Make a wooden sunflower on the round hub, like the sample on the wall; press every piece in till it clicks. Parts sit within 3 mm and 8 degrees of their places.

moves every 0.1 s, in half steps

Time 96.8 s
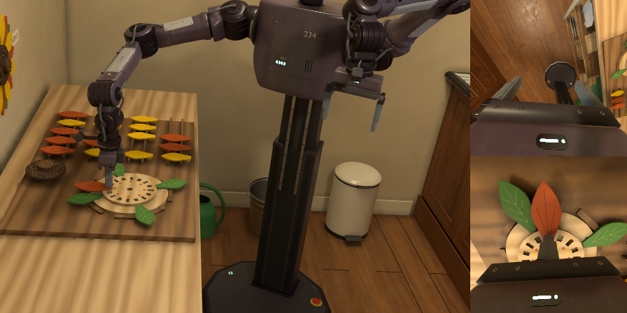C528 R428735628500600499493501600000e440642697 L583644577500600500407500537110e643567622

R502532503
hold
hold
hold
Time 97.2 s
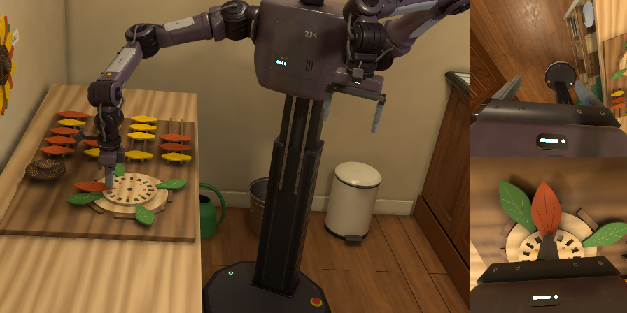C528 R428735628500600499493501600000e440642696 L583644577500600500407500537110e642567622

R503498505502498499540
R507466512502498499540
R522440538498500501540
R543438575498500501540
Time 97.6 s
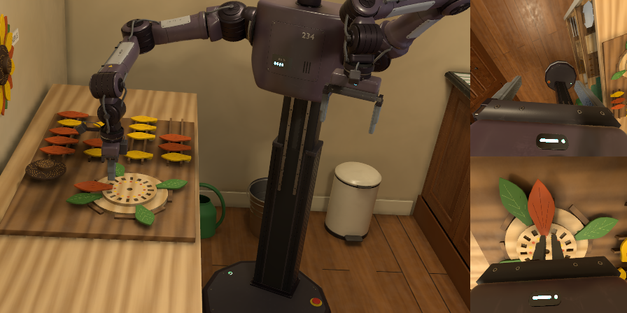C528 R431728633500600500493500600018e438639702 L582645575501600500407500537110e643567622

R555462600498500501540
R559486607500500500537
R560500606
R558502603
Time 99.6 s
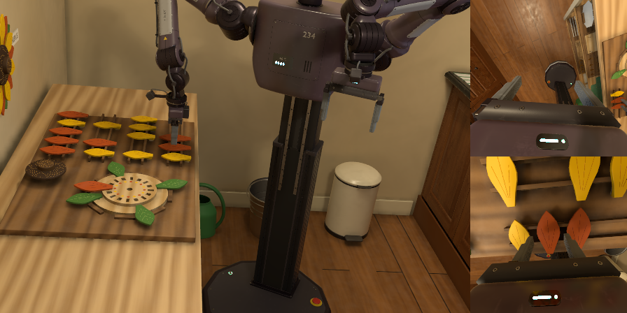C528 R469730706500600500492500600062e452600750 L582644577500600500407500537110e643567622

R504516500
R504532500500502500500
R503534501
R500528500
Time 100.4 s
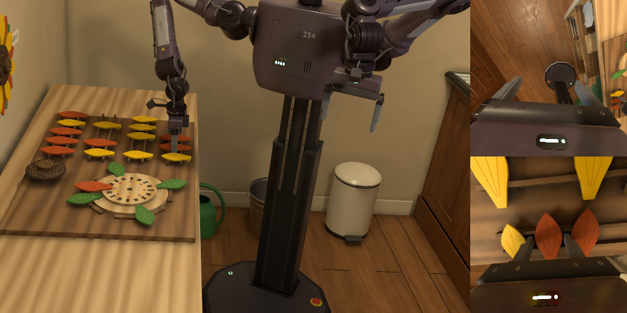C528 R469738706500600500493500600062e448607746 L582644577500600500407500537110e643567622

R501500502500500500482
hold
hold
R503498501
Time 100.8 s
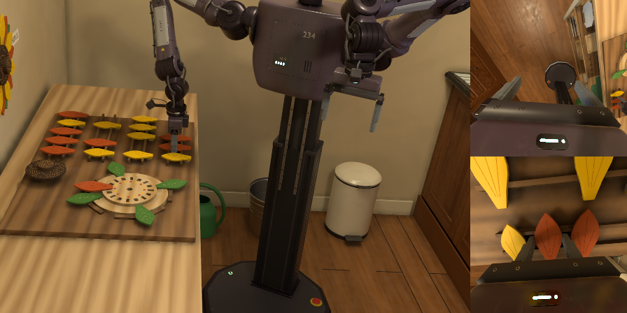C528 R469738706500600500493500600055e448607746 L582644577500600500407500537110e643567622

hold
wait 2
R502472499
R498446492
R485440465500494500500e517486518
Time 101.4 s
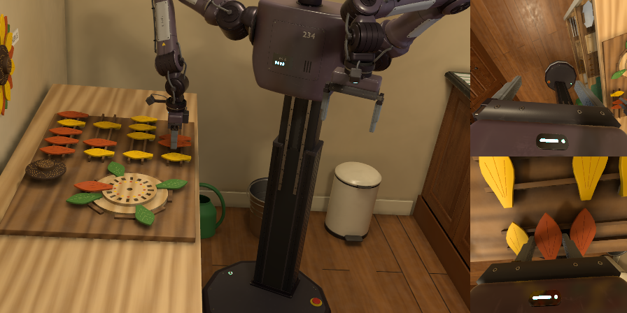C528 R468732705500600500493500600055e450603748 L582644577500600500407500537110e643567622

R471448433500488500500e498516504
R459468408500480500500e471546477
R450488393500474500500e454568452
R446498386500472500500e452580435
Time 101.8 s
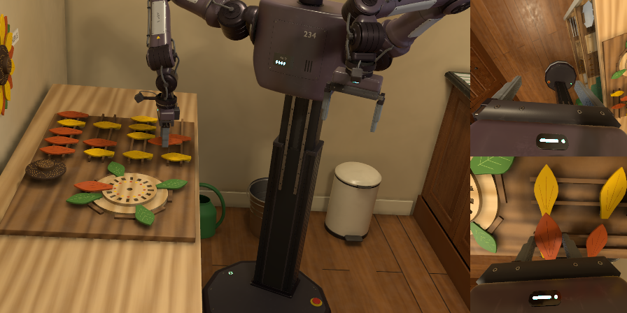C528 R460725686500600500479500598055e446611744 L583644577500600500407500537110e643567622

R447500387500472500500
R450498388501472502500
R453496389499472503500
R452494387498472501500
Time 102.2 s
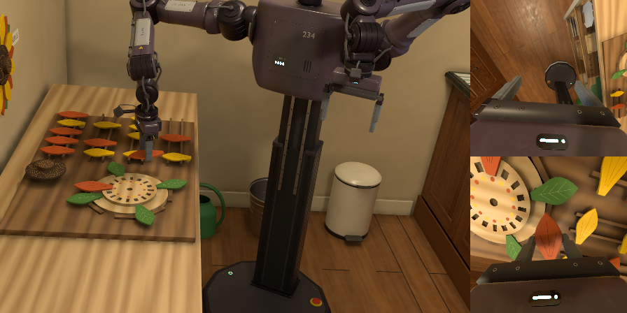C528 R449725661500600500458500591055e439627728 L582644577500600500407500537110e643567622

R450496388498470501500
R450498388499470503500
R451498390501472502500e500532392
R452496392500474500500e505508387
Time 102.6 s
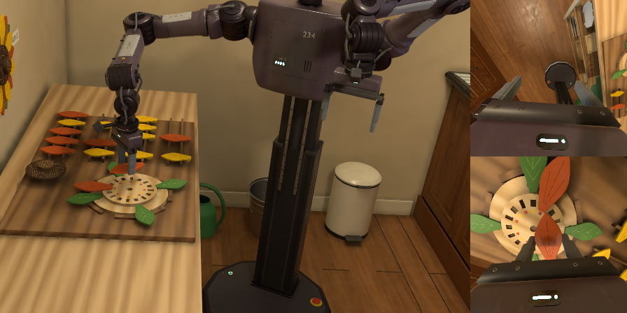C528 R438725635501600501439500579055e437637706 L582644577500600500407500537110e643567622

R452496396498474501500e511490386
R456498407499478503500e519488392
R462502421499482503500e527496402
R471518441499488503500e531508420
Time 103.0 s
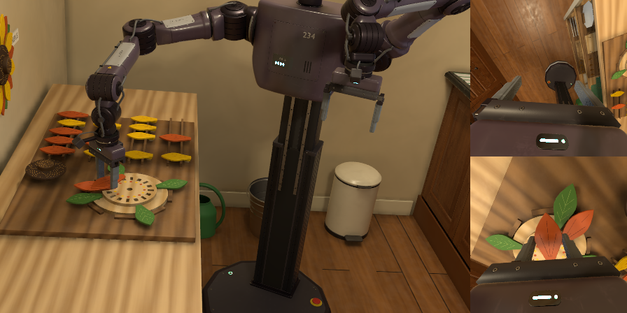C528 R428725614501600501426500568055e441635683 L583644576500600500407500537110e643567623

R480532461499494503500e531514437
R491534480
R498530497498500501500
R502518503
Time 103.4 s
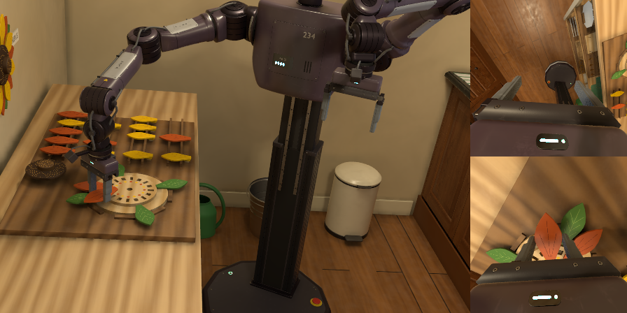C528 R425732608500600500425500566055e446638674 L583644576500600500407500537110e643567623

hold
hold
hold
R502500503
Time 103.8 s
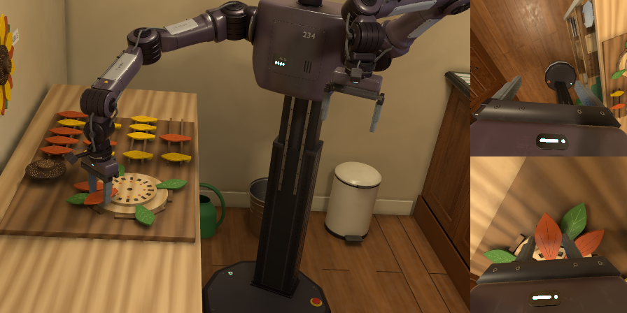C528 R425733608500600500425500566055e446638675 L583644577500600500407500537110e643567623

R502504503
R502508503
R502510503
R504510502
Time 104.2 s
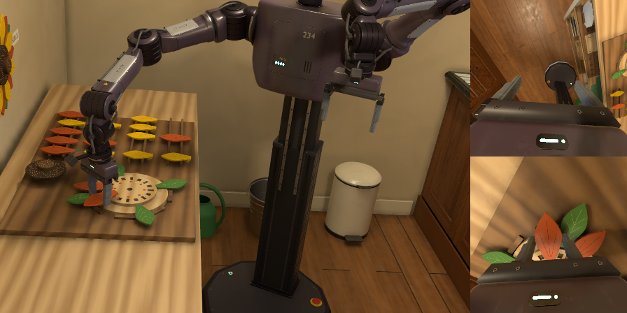C528 R425735608500600500425500566055e446639674 L583644577500600500407500537110e643567623

R504508502
hold
hold
hold
R504498502500500500510
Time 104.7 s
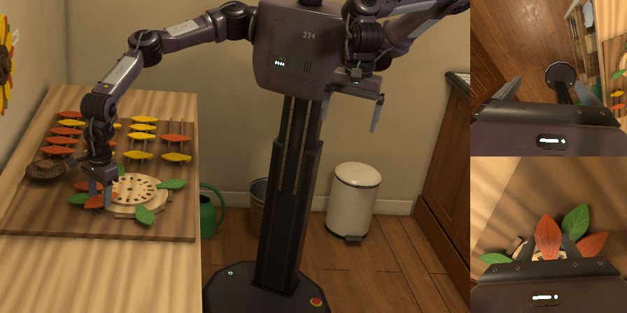C528 R425736608500600500425500566055e447640674 L583644577500600500407500537110e643567623

R504498502500500500509
hold
hold
hold
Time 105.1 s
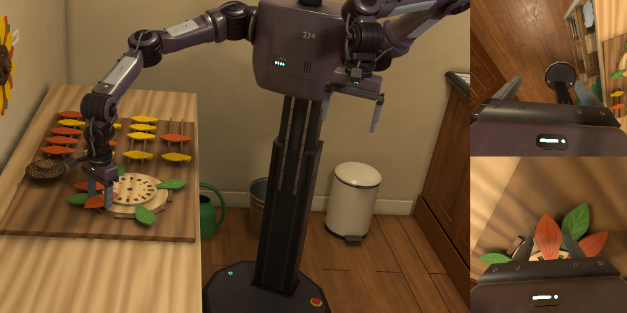C528 R425736608500600500425500566064e447640674 L583644576500600500407500537110e643567623

hold
R502488503
R503472505
R510466510498500501460
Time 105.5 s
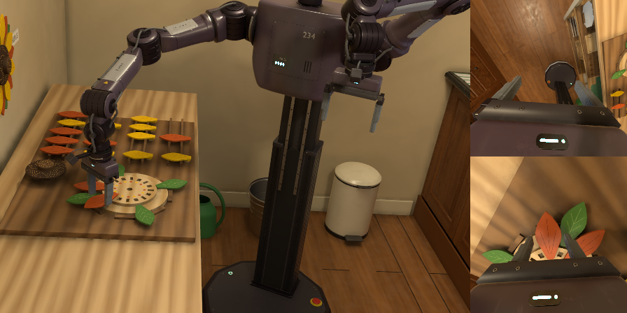C528 R426733609500600500425500566064e446638675 L582644576500600500407500537110e643567623

R518474520500500500460
R524484526500500500460
R526494529
R526502529
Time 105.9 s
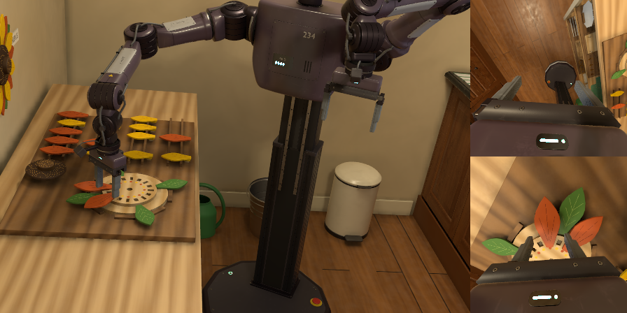C528 R430730614500600500425500566064e442637683 L583644577500600500407500537110e643567623

R523506524
R517508518
R510510510500500500460
R506514506500500500460
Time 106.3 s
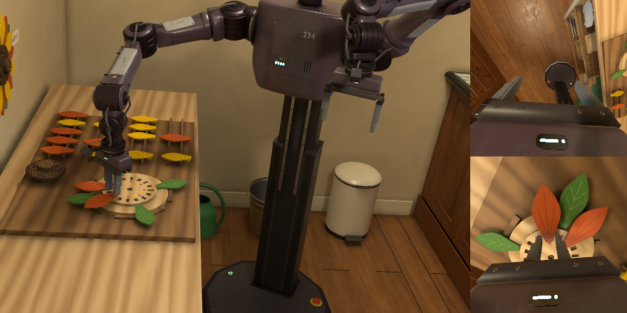C528 R433733617500600500425500566024e441638686 L583644577500600500407500537110e643567623

R505518504
R502522503
R501526502
R502532503
